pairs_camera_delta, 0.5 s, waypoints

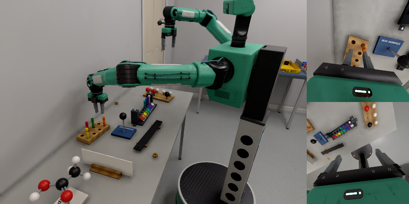R 101 -369 1279, -1 89 45, 60 -35 72, 110. L -334 57 1193, -1 89 45, 95 15 -28, 32. Base. Camera 722, 2 -89 -45

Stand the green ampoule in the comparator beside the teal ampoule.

R: position x=+0 y=+0 z=+0 rotation rx=+0.0 ry=+0.0 rz=+0.1 | L: position x=-41 y=+16 z=-28 rotation rx=-0.1 ry=-0.2 rz=+0.3 | base forward=+0 left=+0 turn_left=+0.0
